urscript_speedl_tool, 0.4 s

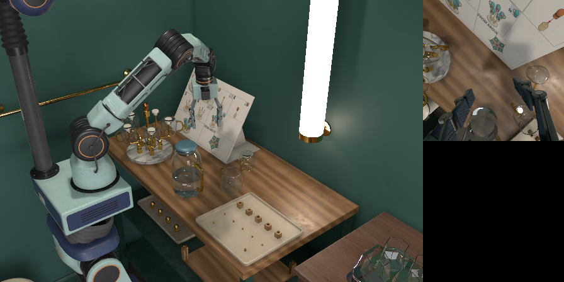R -36 893 1670, 2 100 6, 99 -2 10, 86. Base. Camera 1894, -1 51 86, 100 2 0

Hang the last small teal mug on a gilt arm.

speedl(in_tool([-0.074, 0.244, 0.109, 0.07, -0.09, -0.44]), a=5)
rq_move(96)
set_base([0.000, 0.000, 0.000])
